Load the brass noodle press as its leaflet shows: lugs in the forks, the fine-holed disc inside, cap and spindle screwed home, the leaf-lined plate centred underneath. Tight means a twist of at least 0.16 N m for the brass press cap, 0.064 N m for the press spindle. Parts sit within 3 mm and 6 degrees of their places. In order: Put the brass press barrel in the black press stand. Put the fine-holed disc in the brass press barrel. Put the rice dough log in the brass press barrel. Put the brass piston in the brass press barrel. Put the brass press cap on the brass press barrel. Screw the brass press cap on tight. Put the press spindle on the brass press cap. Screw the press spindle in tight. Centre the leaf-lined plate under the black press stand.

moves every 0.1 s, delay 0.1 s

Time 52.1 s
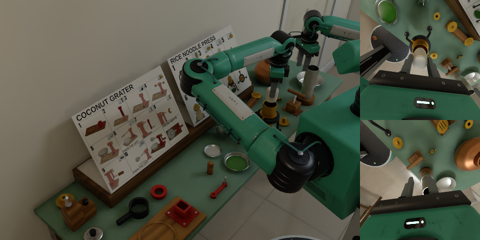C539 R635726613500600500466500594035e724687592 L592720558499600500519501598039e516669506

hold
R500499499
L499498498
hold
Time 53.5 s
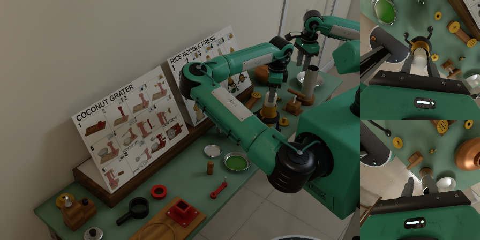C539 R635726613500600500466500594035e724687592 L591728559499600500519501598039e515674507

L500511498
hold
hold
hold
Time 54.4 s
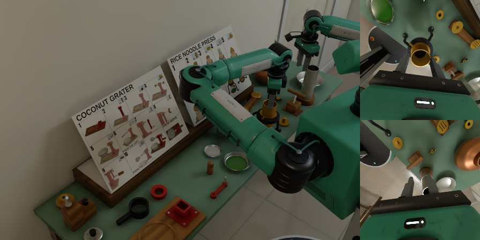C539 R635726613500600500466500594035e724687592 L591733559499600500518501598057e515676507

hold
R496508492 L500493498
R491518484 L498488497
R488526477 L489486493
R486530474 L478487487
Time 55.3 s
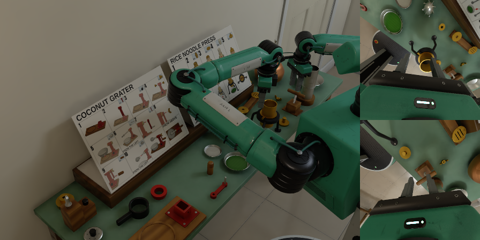C539 R626746597500600500466500594035e718695595 L576726549499600500519500598057e500674491

R484533470 L453499472500500500500
R485531472 L454499472
R489529478 L454499472
R492524485 L453499471
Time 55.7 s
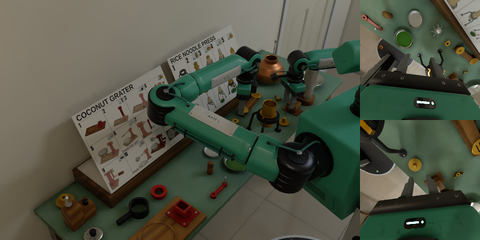C539 R619761585500600500466500594035e711700598 L555726538500600501519499598054e488676471

R496513492 L454499471
L455499472e485505451
L462499477
R501499499 L471498482
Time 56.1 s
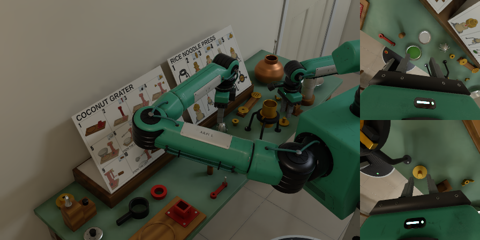C539 R618766583500600500466500594035e709702598 L536726526500600501518499598054e481679449

L484499490
L495499497
hold
hold
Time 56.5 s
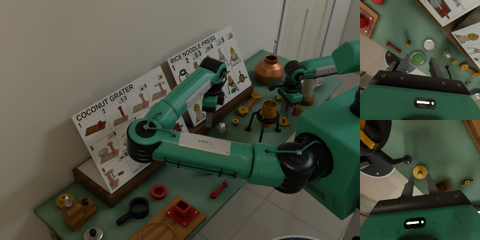C539 R618766583500600500466500594035e709702598 L530726522500600500519500598054e480680445

hold
hold
R500507500
R501516500
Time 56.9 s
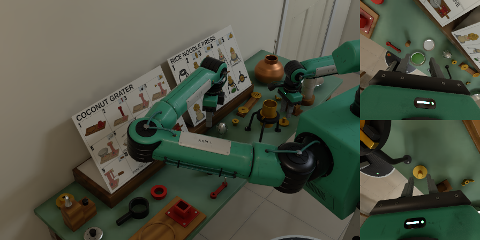C539 R618767583500600500466500594035e709702598 L530726522500600500518500598054e480680445

R501519499
R501516499
R500509499
hold
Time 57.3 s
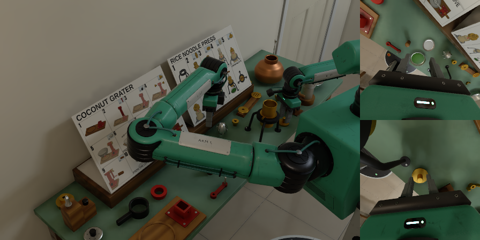C539 R618774583500600500466500594035e709706598 L530726523500600500518500598054e480680445

hold
R501498500500500500473
hold
hold
hold
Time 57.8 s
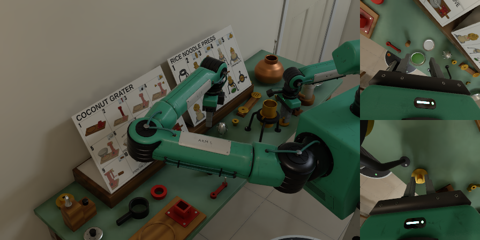C539 R618774583500600500466500594015e709705598 L530726523500600500518500598054e480680445

hold
hold
R500494499
R499487499
R495479499
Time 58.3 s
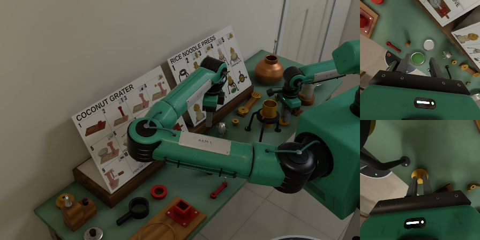C539 R618771583500600500466500594015e709705598 L530726523500600500518500598054e480680445

R490471499
R484462498e482484506
R480455496e478478507
R484452493
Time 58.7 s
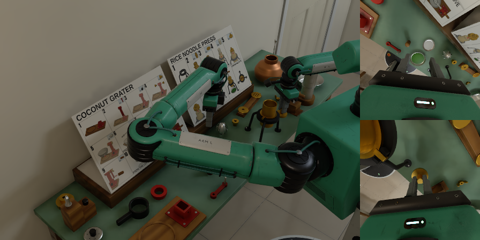C539 R611756582500600500466500594015e703698600 L530726523500600500518500598054e480680445

R489449490
R492448487
R492450485
R489451481
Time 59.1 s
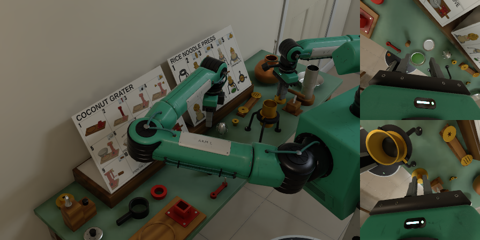C539 R607735578500600500466500594015e696689601 L530726523500600500518500598054e480680445

R486456476
R480471469
R475487465e459487500
R475501469e463494500
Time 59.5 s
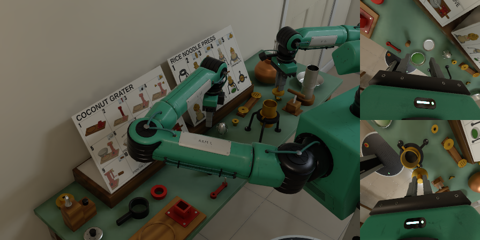C539 R598722565500600500466500594015e682681601 L530726523500600500518500598054e480680445

R480508478e471499499
R490506488e483503499
R498501496e495503500
hold
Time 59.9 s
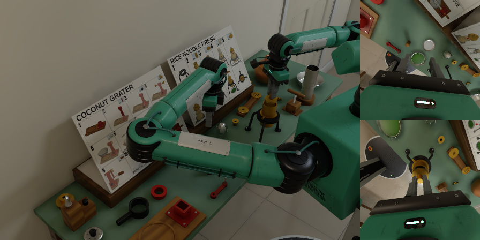C539 R592724559500600500466500594015e674681601 L530726523500600500519500598054e480680445

hold
hold
hold
R501507500
R501514500
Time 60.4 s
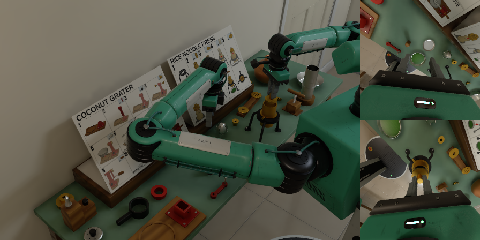C539 R592726560500600500466500594015e674681601 L530726522500600500518500598054e480680445

R501515500
R501512499
R501506499500500500500
R500501499
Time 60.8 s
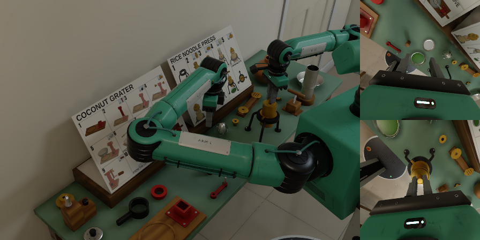C539 R592731560500600500466500594015e675685602 L530726523500600500518500598054e480680445

hold
hold
R501505499
R501512499
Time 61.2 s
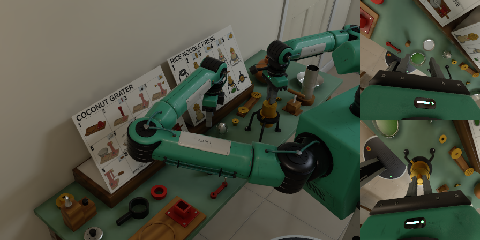C539 R592732560500600500466500594015e675685602 L530726523500600500518500598054e480680445

R500516499
R500514499
R501508499
hold
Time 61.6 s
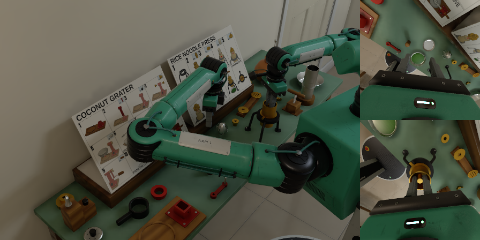C539 R592738560500600500466500594015e675688602 L530726523500600500518500598054e480680445

hold
hold
R500499499500500500510 L489503493
R500497499500500500504 L476507486500501501500
R500489499 L465512477
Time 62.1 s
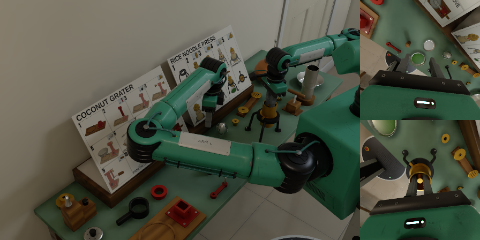C539 R592738560500600500466500594025e674688602 L526727521500600500519500598054e479681440

R501480499 L460515471501501501500e498511454
R501476499 L461516465501501502500e501509450
R503476500 L464515461501501502500
R509481508 L468515458500501502500
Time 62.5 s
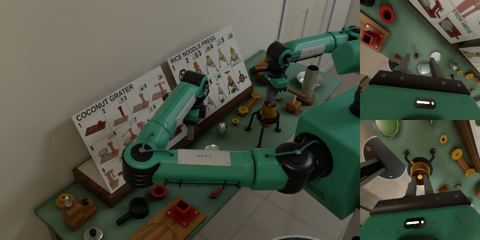C539 R592730560500600500466500594019e675684602 L510734508498600501520499598054e479686417

R515489518500500500527 L470515457500501502500
R524496529 L472514457500501502500
R531499537500500500540e543503499 L472513456500501502500
R533501539500500500532e545503497 L472512456500502502500
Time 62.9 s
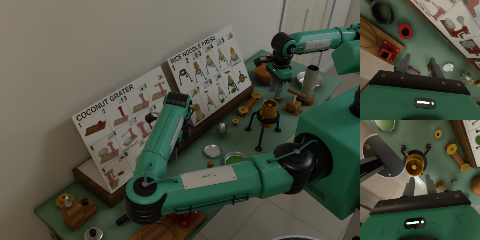C539 R600726569500600500466500594051e689684602 L496741489496600502522499598054e485691394

R533501540500500500539 L470513455500501502500
R532501540 L469513456500501502500
R532500540500500500512 L468512457500501502500
R532499539 L467510458500501502500
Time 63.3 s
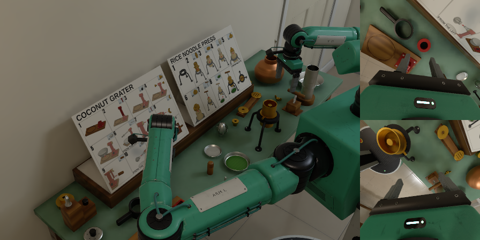C539 R614727586500600499466500594104e707686599 L483747470494600503524499597054e496693374

R534499541 L465510458500501502500e523504471
R533499540e529501490 L464509460500501502500e520505476
R531499538 L463509461500501502500e517504482
R526497533 L461508462500501502500e513500486
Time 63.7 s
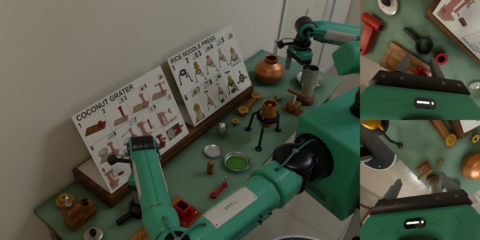C539 R628726604500600499466501594104e720687594 L467751452492600504526499597054e505694363

R521498525 L460508463500501502500e510500490
R512498514 L458507465500501502500e506501494
R505499504 L457506466500501502500e502500498
L455506469500501503500e498499502
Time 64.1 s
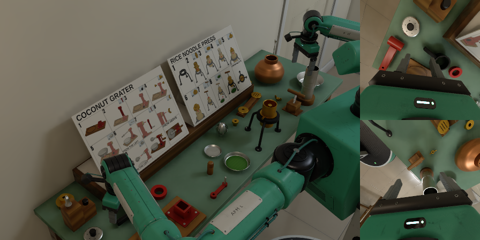C539 R635726613500600499466501594104e724688593 L449755437490599504527499596054e509695359

L453505471e494499506
L453503474500501502500e490501511
L452501478500501502500
L449499483500501503500
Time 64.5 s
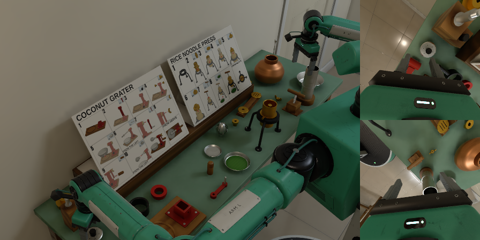C539 R635726613500600500466500594104e724687593 L428758425488599505529499596054e505694363

L448497489500501503500
L448494499500501502500
L450491511500501502500
L460487528500501503500
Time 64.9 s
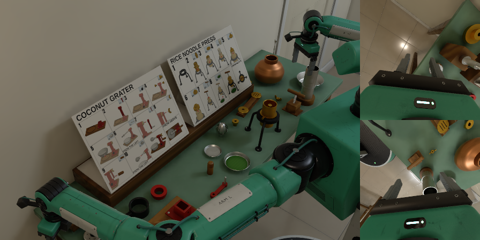C539 R635726613500600500466500594104e724687593 L405757421486599506531498595054e494693378

L474485543500501503500
L489486552500501502500
L501489556500501502500
L510495556500501502500
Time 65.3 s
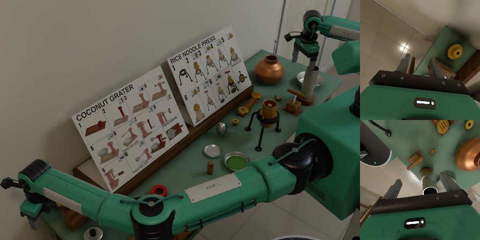C539 R635726613500600500466500594104e724687592 L396752439484598507532499595054e486693392

Re498500500 L515502554500501502500e492496519
L516513550501502502500
L514521543
L509528530
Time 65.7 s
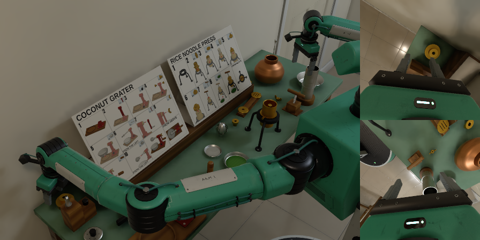C539 R635726613500600500466500594104e724687592 L401756462481598507534500594054e483693400

L503527516500500501500
L501516505
L501504500
hold
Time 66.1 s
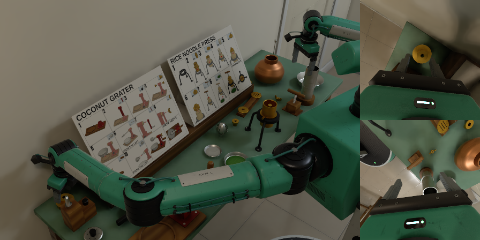C539 R635726613500600500466500594104e724687592 L402765468480598507534500594054e482694404

L501498500
hold
hold
L502498500
R501500500 L502498501
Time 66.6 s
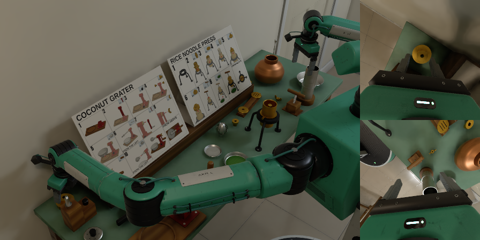C539 R635726613500600500466500594104e724687592 L402765468480598507534500594054e482694404

hold
L501498500
hold
hold
L501507502
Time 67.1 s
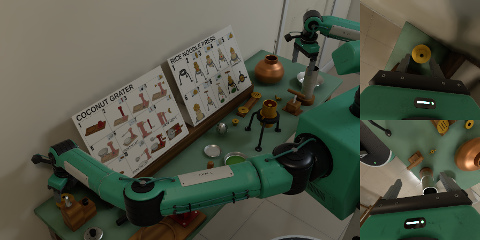C539 R635726613500600500466500594104e724687593 L402765469480598507534500594054e482694404

L500515505
L499517505
L499515502
L500508500
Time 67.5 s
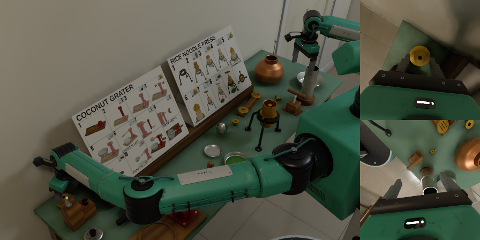C539 R635726613500600500466500594104e724687593 L402771470480598507534500594054e481696407

hold
L501498500
L501498500500500500471
hold
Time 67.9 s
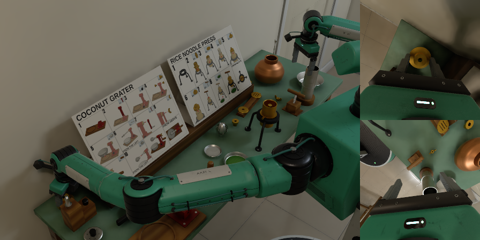C539 R635726613500600500466500594104e724687592 L402773470480598507534500594052e481697407

hold
hold
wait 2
L502493499
L503486498501500500500
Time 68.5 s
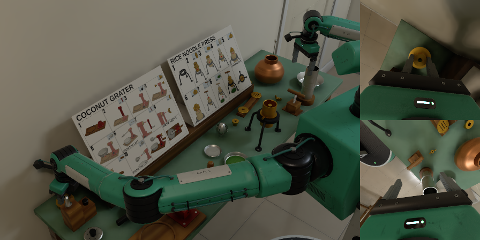C539 R635726613500600500466500594104e724687592 L402772470481598507534500594034e481696407

L505475498502495499500
L506465496502489498500
L504454493503484497500
L501448490504480497500
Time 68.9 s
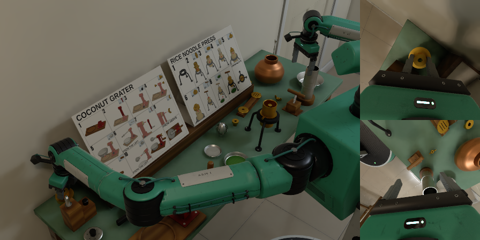C539 R635726613500600500466500594104e724687592 L403759469482598507520496598034e482693403

L497445485504478496500
L494446482503478496500e501486501
L491448477503478496500
L492451474503479496500
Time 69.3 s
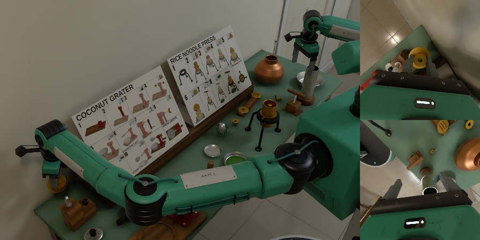C539 R635726613500600500466500594104e724687592 L400736461486599507487491599034e483688401

L503459469503479496500
L517468468503478497500
L535486477502478497500
L549501490502478496500
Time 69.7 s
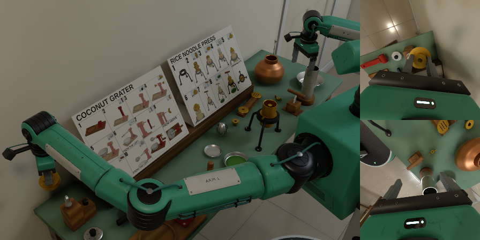C539 R635726613500600500466500594104e724687592 L407724449489599507456489589033e487688391

L555510502502478496500
L555513509503479496500
L556515513503479495500
L555514516502479495500
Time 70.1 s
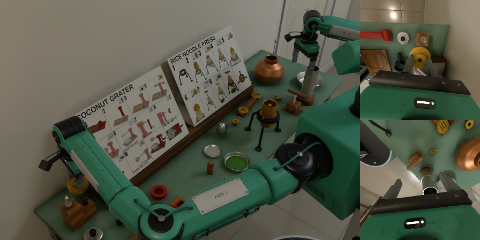C539 R635726613500600500466500594104e724687593 L430730451492599507429490570033e493692378

L553513519501478495500
L553513521502478496500
L553513523502478496500
L552512523501479495500
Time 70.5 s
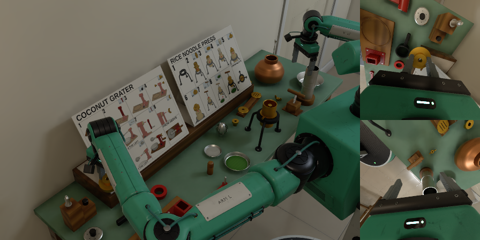C539 R635726613500600500466500594104e724687593 L452736460495600506410493542033e496693374

L552511526501479495500
L551509528501478496500
L551508530501478496500
L550507531501479496500
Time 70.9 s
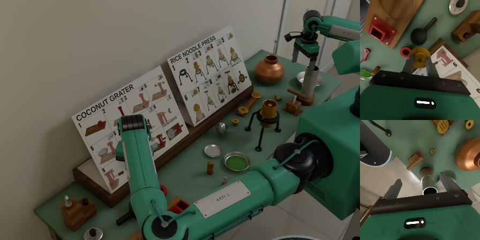C539 R635726613500600500466500594104e724687593 L473740471499600506401499511034e494693378

L549506532500479495500
Re499500500 L549504533500478495500e484493530
L547502534500478496500e484491535
L547500536500478496500e483490540
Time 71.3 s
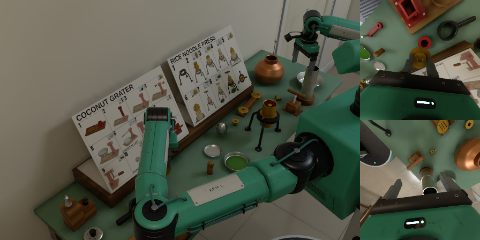C539 R635726613500600500466500594104e724687593 L493743485503600506403504478033e487690390

L546499536499478496500e483490544
L544497536499479496500
L544496536499479496500
L543494536499478496500
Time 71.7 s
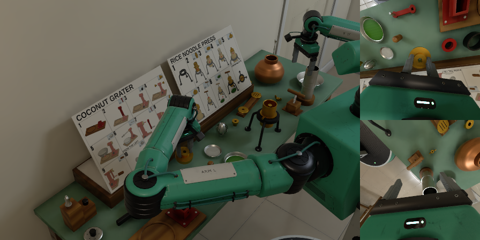C539 R635726613500600500466500594104e724688593 L512743501507600505415508448034e481686410

L543493536499478496500
L543492536498479496500e496488557
L543490536498479496500e500486558
L543488536498478496500e503486556
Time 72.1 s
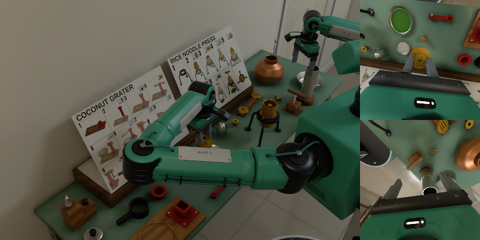C539 R635726613500600500466500594104e724688593 L530740517510599505437510423034e479681434

L543487535498478496500
L543486534498478496500
L545485533498478496500
L545485532497478496500e517486551
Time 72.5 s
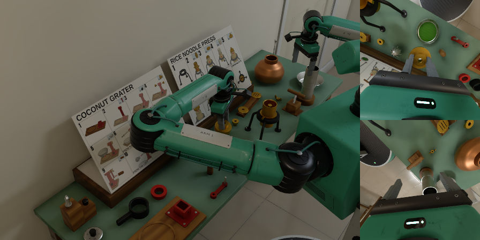C539 R635726614500600500466500594104e724688593 L549735532514599505466509407034e483676458

L545485530497478496500e521485550
L545485529497479496500e523487547
L546484528497479496500e525487545
L547484527497479496500e528486543
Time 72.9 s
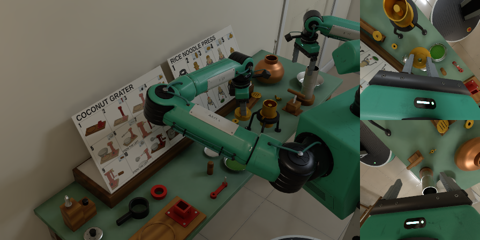C539 R635726614500600500466500594104e724688593 L569729546518598504498505400034e493670479

L547485525497481497500
L546485523497485497500
L539487519499492498500
L530490513
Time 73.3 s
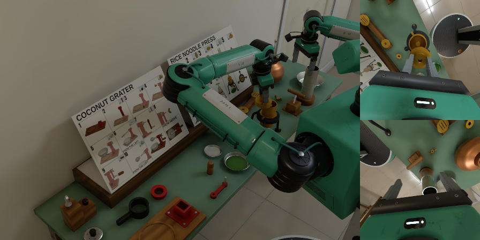C539 R635726614500600499466500594104e724688593 L588723557520598504520500402034e506664495

L516493506
L505496501
hold
L499499499500500500500
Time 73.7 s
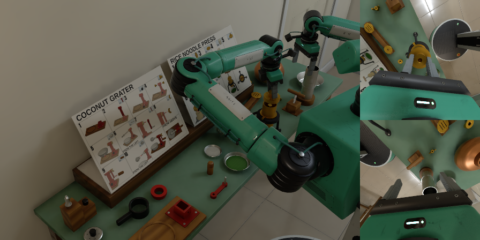C539 R635726613500600500466500594104e724688593 L593722558520598505520501402034e509663498

L499500499
L499504499
L499508499
L500509499
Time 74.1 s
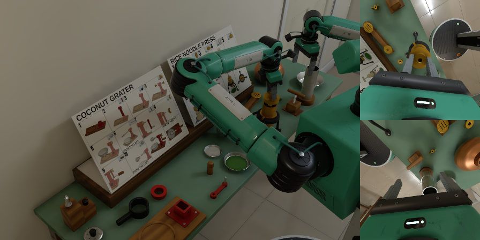C539 R635726614500600499466500594104e724688593 L592724559520598504520500402034e509664498

L500509498500500501500
L500510498
L500509498500500500500
L499505498
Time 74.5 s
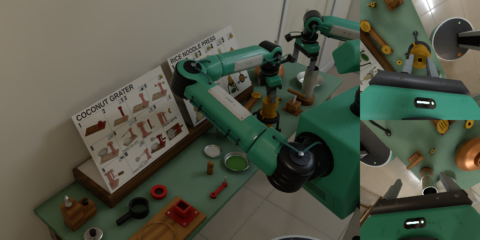C539 R635726614500600499466500594104e724688593 L593729559519598504520500402034e509666499

hold
hold
L500501498500500500512
hold
hold
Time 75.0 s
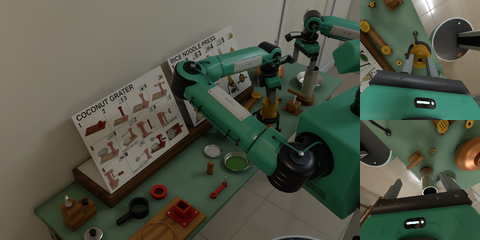C539 R635726614500600500466500594104e724688593 L593729559520598504520500402045e509667499

hold
L499499498499500506500
L499500498497500517500
L500499499497500519460
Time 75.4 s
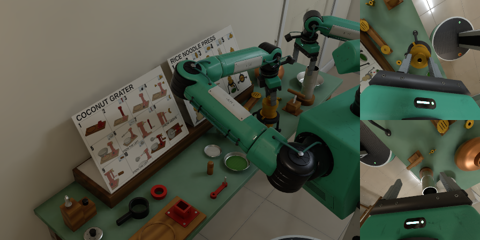C539 R635726613500600500466500594104e724688593 L592730559513599503520500402046e514662502

L500499499498500510460
L498499498499500502460
L498499498500500500490
L498499498501500500490
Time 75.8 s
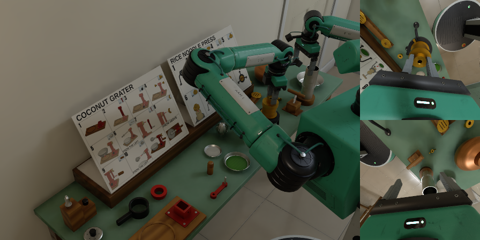C539 R635726614500600499466500594104e724688593 L592730559500600500519500402033e518660505

L499499498500500500490
hold
hold
hold
